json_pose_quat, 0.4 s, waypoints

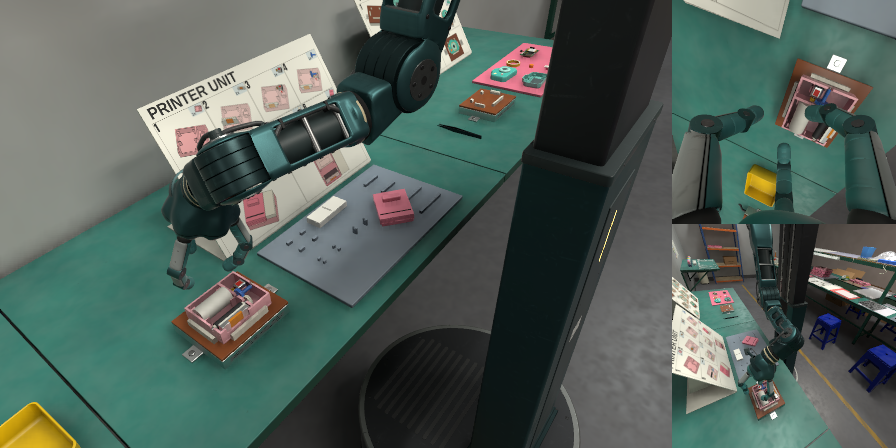R 268 416 110, 27 7 -96, -95 21 -25, 56, tips 0 -36 152, 32 18 152, -31 18 152. Base. Camera -254 681 590, 54 -58 -62, -77 -64 -7
{"arm": {"position": [0.268, 0.416, 0.110], "rotation": [0.128, -0.627, 0.766, -0.057], "gripper": 0.056, "thumb": [0.000, -0.036, 0.152], "index": [0.032, 0.018, 0.152], "middle": [-0.031, 0.018, 0.152]}, "base": [0.000, 0.000, 0.000]}

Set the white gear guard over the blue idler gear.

{"arm": {"position": [0.269, 0.385, 0.108], "rotation": [0.136, -0.448, 0.881, 0.074], "gripper": 0.047, "thumb": [0.000, -0.035, 0.153], "index": [0.031, 0.017, 0.152], "middle": [-0.030, 0.018, 0.152]}}
